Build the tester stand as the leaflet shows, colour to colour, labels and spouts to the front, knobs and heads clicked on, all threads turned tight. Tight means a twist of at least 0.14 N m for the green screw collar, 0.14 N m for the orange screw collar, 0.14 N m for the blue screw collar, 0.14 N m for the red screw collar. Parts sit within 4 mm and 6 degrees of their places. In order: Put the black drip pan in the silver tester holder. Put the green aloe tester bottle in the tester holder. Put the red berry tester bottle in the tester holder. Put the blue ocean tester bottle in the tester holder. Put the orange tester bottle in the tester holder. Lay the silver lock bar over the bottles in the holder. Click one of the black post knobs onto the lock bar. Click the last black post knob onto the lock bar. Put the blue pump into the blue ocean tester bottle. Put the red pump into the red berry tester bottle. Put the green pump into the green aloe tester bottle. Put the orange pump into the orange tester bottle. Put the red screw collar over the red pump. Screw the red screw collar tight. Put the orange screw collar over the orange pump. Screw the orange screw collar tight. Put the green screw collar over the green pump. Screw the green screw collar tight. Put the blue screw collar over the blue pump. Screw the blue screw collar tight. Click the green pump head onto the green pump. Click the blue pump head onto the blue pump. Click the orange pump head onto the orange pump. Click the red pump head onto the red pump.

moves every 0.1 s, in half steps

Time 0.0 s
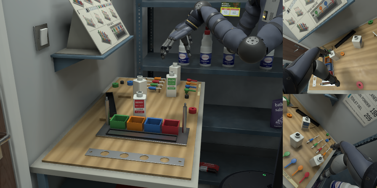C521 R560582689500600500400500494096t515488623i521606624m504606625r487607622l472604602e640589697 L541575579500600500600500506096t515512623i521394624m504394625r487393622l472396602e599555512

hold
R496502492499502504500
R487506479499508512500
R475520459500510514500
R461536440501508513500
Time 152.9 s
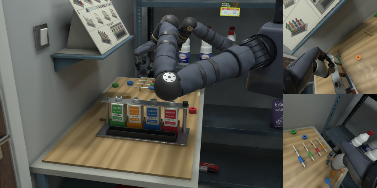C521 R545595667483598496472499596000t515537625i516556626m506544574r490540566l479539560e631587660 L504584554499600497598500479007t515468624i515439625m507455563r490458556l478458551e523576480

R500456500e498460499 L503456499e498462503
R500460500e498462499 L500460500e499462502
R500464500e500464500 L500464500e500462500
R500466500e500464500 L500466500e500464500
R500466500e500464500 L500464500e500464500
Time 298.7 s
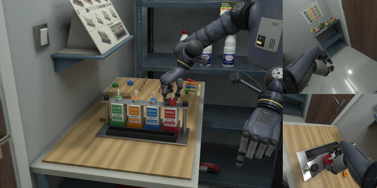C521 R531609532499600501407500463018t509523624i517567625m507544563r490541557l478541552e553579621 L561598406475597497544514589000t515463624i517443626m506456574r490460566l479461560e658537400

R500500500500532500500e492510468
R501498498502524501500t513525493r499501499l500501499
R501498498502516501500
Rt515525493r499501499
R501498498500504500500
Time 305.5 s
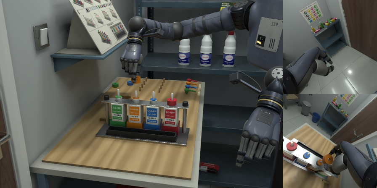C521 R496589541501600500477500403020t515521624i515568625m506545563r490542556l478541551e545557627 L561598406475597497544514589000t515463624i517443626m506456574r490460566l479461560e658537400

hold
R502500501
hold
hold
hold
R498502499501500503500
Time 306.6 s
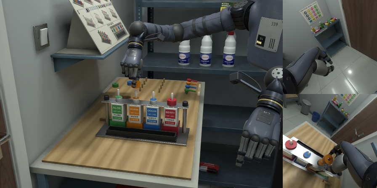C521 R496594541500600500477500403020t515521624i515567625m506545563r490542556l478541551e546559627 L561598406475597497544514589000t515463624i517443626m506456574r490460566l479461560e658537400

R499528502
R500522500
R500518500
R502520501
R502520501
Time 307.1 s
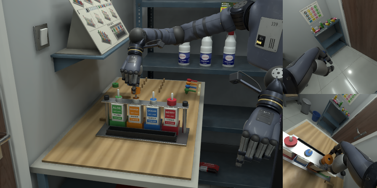C521 R496601541500600500477500403020t515521624i515567625m506545563r490542556l478541551e547562627 L561598406475597497544514589000t515463624i517443626m506456574r490460566l479461560e658537400

R500516500
R500518500
R500522500
R500522500
R500518500
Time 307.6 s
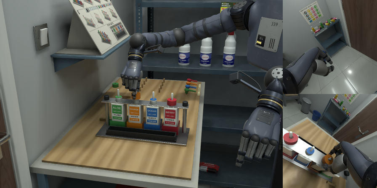C521 R496606541500600500477500403020t515521624i515567625m506545563r490542556l478541551e548564627 L561598406475597497544514589000t515463624i517443626m506456574r490460566l479461560e658537400

R500512500
R500506500
hold
R500502500
hold
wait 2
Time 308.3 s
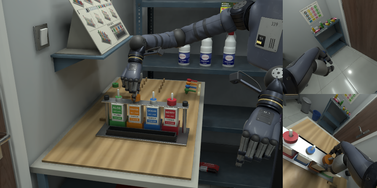C521 R496608541499600500477500403020t515521624i515567625m506545563r490542556l478541551e548565627 L561598406475597497544514589000t515463624i517443626m506456574r490460566l479461560e658537400

R500502500500516500500t500516497i503484496r499501500
R500502500500534500500
R499502502500550500500
R499502502500562500500
R499502502500566500500
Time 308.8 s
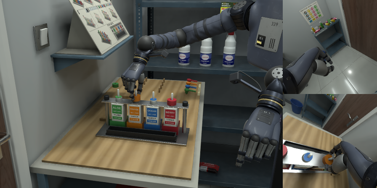C521 R496608541500600500439500420020t512521624i516567626m506545563r490543556l478541551e550565629 L561598406475597497544514589000t515463624i517443626m506456574r490460566l479461560e658537400

R498502503500566500500t504516497
R498502503502566501500e496510485
R499502502502566501500
R499502502500566500500
R499502502501566498500
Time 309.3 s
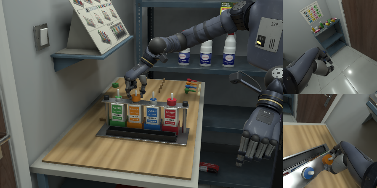C521 R495608541500600500404500471020t514521624i516567626m506545563r490543556l478541551e549569625 L561598406475597497544514589000t515463624i517443626m506456574r490460566l479461560e658537400

R501502503501566498500
R501502503502568501500
R501502503502566501500
R501502503501564498500e487512443
R501502503501556498500
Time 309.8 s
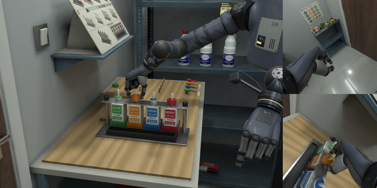C521 R495608542500600500405500531020t514521624i516567626m506545563r490543556l478541551e546575611 L561598406475597497544514589000t515463624i517443626m506456574r490460566l479461560e658537400

R501502503503542499500t503517497i501485496
R499502502503522499500
hold
R501502503500500500500
hold
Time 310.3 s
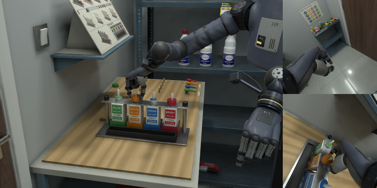C521 R496608542500600501411500545020t515521625i515567626m506545563r490543556l478541551e545576605 L561598406475597497544514589000t515463624i517443626m506456574r490460566l479461560e658537400

hold
Rt501513498i502488497m500500501
Rt500501500i500500499m500500502r500500502l500500501
Rt500495500i500505500m500500503r500499502l500499502
Rt495496500i504504500r500499503
R500502500500500500500t489499500i511501500m500500502l501499502
Rt483504500i516496500m500500502r500500502l501500502
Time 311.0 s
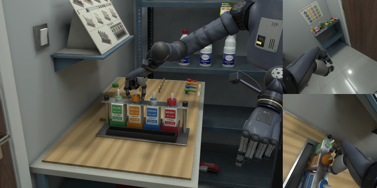C521 R496608542500600501411500545025t508517625i522571625m506545566r490542559l478540553e546576605 L561598406475597497544514589000t515463624i517443626m506456574r490460566l479461560e658537400

Rt484508500i515493500
R500498500t492509500i507491500m500500502r500500502
Rt503512500i499488499l500500501
Rt510515499i493485497
Rt513511500i492487497
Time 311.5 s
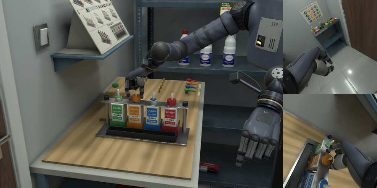C521 R495608542500600501411500545010t499528625i532561626m506545568r490542561l478540555e546576605 L561598406475597497544514589000t515463624i517443626m506456574r490460566l479461560e658537400

Ri492488496m500500501
Rt512509500i492489496
Rt512510498i492489495r500500501l501500501
Rt513510498i492489495
Rt513511497i492488495
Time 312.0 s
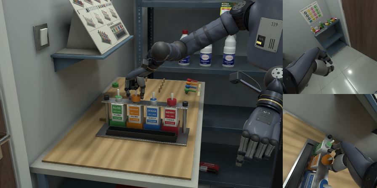C521 R495608542500600501411500545017t505523625i526565626m506545569r490542562l479540556e546576605 L561598406475597497544514589000t515463624i517443626m506456574r490460566l479461560e658537401

Rt513513497i492488496
Rt512514497i493487496
Rt511515497i495487496
Rt504501500i496501500
Rt502498499i499503500
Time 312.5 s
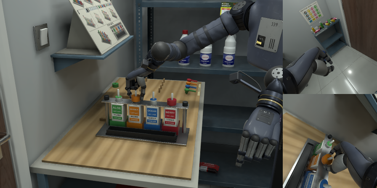C521 R496608542500600501411500545022t515520625i515567626m506545569r490542562l479540556e546576605 L561598406475597497544514589000t515463624i517443626m506456574r490460566l479461560e658537401

Rt500496499i499505500
Rt498497499i502504499
Rt492500500i508502500
Rt485504500i514497500
Rt483508500i516493500
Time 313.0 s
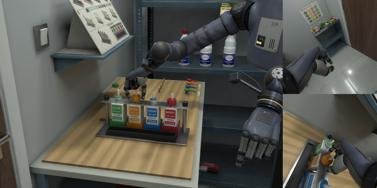C521 R495608542500600501411500545024t504518625i526570626m506545569r490542562l479540556e546576605 L561598406475597497544514589000t515463624i517443626m506456574r490460566l479461560e658537401

Rt489509500i511492500
Rt498511500i502490499
Rt507514500i495487498
Rt510515499i492485496
R500500500t512509500i493488497
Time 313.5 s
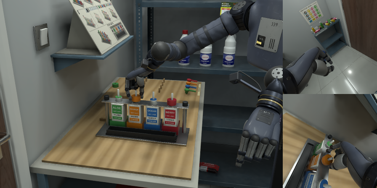C521 R496608542500600501411500545010t499528625i532561626m506545569r490542562l479540556e546576605 L561598406475597497544514589000t515463624i517443626m506456574r490460566l479461560e658537400

Rt512509499i493489496
Rt513509499i492489496
Rt513510498i491489495
Rt513511498i491489495
Rt514512497i492489495
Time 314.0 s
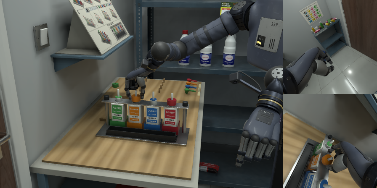C521 R495608542500600501411500545018t505522625i524565626m506545569r490542562l479540556e546576605 L561598406475597497544514589000t515463624i517443626m506456574r490460566l479461560e658537400

Rt513514497i493488496
Rt512515497i495487496
Rt510516496i497487496
Rt503499500i497502500
Rt501496499i499505500
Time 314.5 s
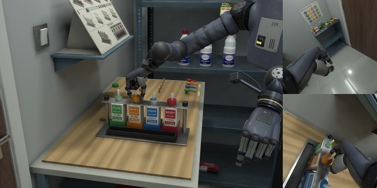C521 R496608542500600501411500545022t515519625i515567626m506545569r490542562l479540556e546576605 L561598406475597497544514589000t515463624i517443626m506456574r490460566l479461560e658537401

Rt499496500i500505500
Rt494498500i505503500
Rt488502500i512499500
Rt483507500i516495500
Rt485508500i514493500
